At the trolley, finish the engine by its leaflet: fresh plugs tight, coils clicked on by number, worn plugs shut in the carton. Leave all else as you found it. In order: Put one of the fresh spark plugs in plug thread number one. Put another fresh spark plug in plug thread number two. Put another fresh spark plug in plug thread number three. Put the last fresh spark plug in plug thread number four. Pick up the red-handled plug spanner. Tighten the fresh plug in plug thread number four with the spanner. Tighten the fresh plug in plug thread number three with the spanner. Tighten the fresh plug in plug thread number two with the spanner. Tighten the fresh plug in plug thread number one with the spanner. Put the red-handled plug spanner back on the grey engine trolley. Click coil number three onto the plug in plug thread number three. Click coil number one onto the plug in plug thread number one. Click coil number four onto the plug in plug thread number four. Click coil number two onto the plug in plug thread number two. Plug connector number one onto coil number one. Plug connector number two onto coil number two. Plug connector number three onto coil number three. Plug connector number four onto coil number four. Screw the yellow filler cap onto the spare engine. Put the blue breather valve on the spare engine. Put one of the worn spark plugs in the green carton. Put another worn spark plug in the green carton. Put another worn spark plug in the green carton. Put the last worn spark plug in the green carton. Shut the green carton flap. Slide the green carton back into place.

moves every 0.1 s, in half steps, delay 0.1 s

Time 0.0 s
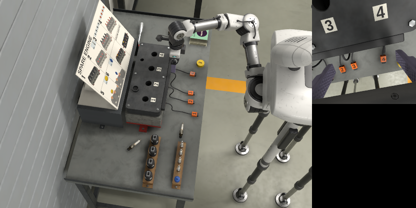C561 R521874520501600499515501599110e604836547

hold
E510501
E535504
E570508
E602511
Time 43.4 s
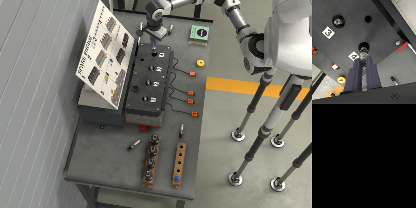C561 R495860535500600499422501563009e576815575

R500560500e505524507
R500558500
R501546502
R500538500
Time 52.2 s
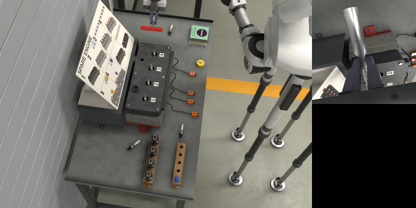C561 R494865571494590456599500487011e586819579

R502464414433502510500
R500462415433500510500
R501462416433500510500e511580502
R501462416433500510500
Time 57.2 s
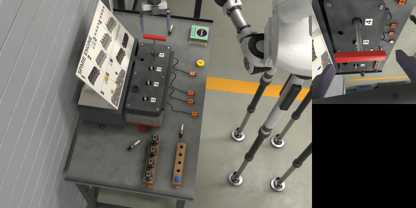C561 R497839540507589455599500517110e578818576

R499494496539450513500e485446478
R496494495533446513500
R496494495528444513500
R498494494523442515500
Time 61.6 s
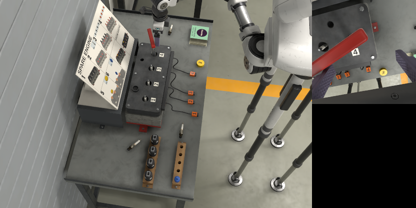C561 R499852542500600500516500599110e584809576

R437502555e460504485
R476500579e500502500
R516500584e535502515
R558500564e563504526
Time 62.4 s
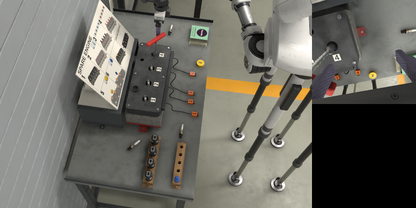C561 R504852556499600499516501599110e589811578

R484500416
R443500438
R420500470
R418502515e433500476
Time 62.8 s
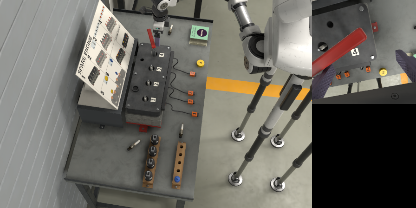C561 R499852542500600500516500599110e584809576

R437502553e460502485
R474500580e498504501
R514500584e529508515
R554500565e567506526
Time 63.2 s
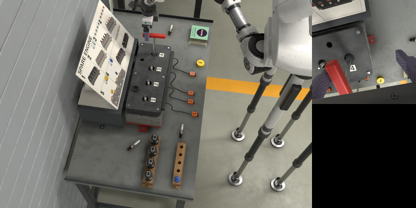C561 R490853553501600499516501599110e575810573

R580500532e581502528
R582500485e572498520
R565500446e547496510
R526500422e504492499
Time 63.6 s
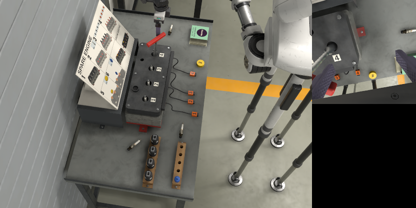C561 R504853556499600499516501599110e589810578

R486502418e464490488
R446500435e430488477
R421500465
R419500513
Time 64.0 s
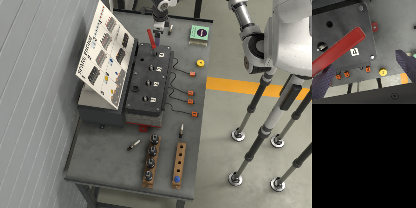C561 R500853542500600500516500599110e585808576

R434502552
R472502581e494508500
R512502585e531504514
R554500565e565502525
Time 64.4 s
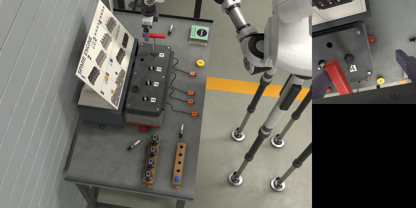C561 R489853553501600499516501599110e575810573

R578500533e581504528
R581500487e576498521
R567500450
R529500423
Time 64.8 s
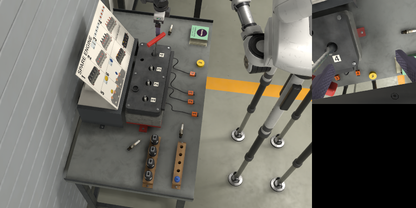C561 R504853556499600499516501599110e589810578

R490500416
R448500434e432488478
R422500463e419492472
R423500499e433498476
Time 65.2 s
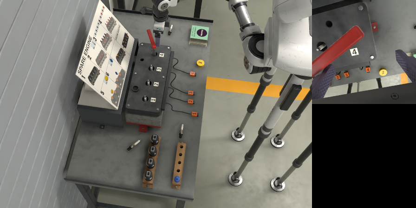C561 R500853542500600500516500599110e585809576

R439502525e456506484
R463500537e476506492
R479500536e490504497
R491500521
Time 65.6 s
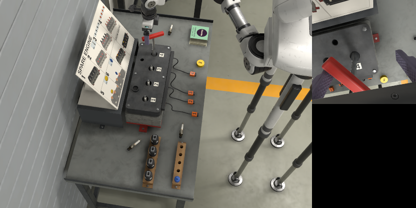C561 R489853546500600499516501599110e574809573

hold
R499500503
hold
R503500497500500500460
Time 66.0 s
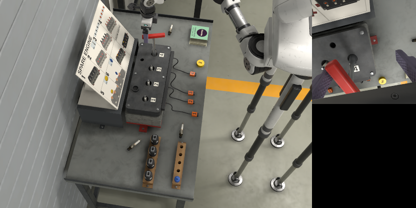C561 R488853548500600499516501599110e574809572

R516500475500500500460
R529500451500500500460
R535500438500500500460
R532500441500500500460e509490501
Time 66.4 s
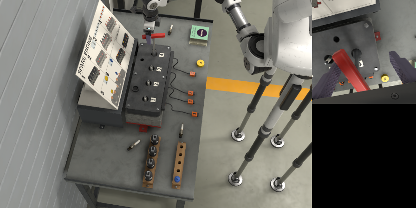C561 R492853542500600499516501599081e575809573

R521502464500500500460
R508500486500500500460
R501500497499500498460
R500500500499500498469
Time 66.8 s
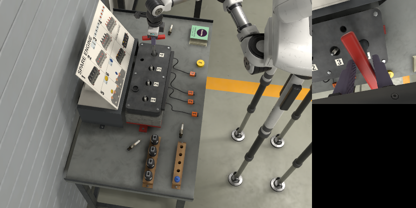C561 R495853535500600500516500599024e577808573

hold
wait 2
R500500500500500500500
R500500500500508500500
R500500500500546500500
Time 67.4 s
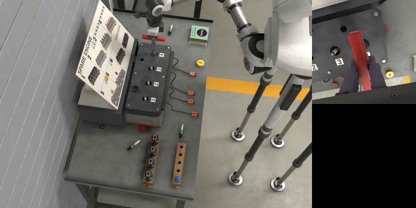C561 R495853535500600500516500599018e577808573

R500500500500578500500e504478494
R500500500500566500500
R500500500500536500500
hold
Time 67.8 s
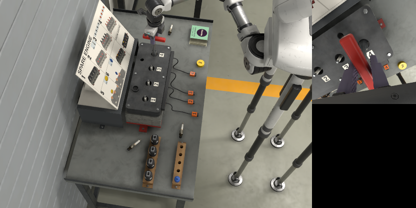C561 R495853535500600500548500588024e577805573

hold
R500500500500468500500
R498500501500430500500e495516504
R498500501500442500500
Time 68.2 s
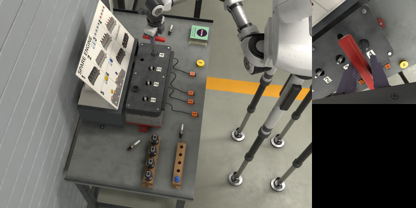C561 R496853535500600499543500590022e577806573

hold
hold
R500500500500502500500
R500496500500500500500
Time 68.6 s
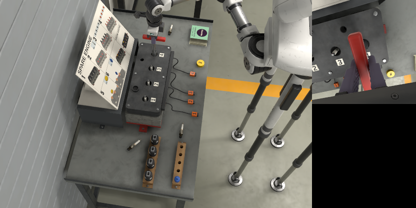C561 R495853535500600499518501598018e576808573

R500468500
R502436499
R500406496e497454482
R498398484e490448474
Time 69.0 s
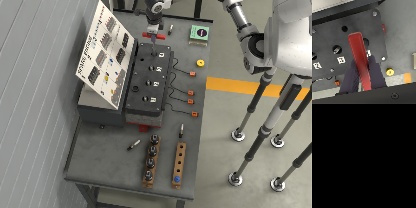C561 R495847535500600499518501598018e576805572

R491426446500498500500e474458469
R485470409e456474467
R484508399500496500500e450490469
R485528414e457502476
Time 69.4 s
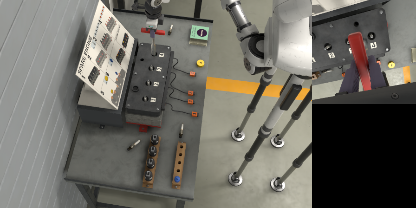C561 R494833526500600499517501599018e571797566

R491548448500498500500e473516491
R497558480e489524506
R502542499e500520511
R501516502e502508506
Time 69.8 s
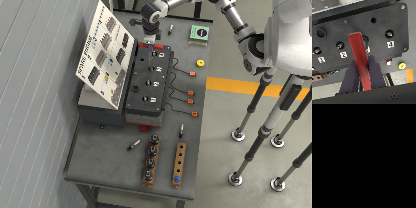C561 R492841513500600500516500599018e565799564

hold
R500498500
R500500500
R501516502
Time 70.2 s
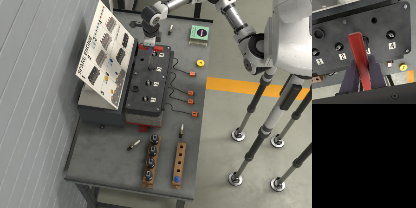C561 R492844514500600500516500599018e565800565

R500530500
R500532500
R500524500
R501512502
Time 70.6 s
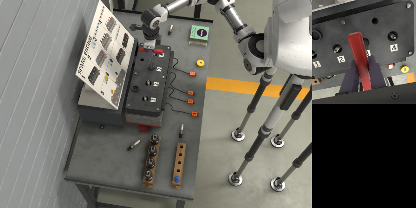C561 R492849514500600500515500599018e565803565

R500504500
hold
hold
R500504500500500500540
R500508500500500500540
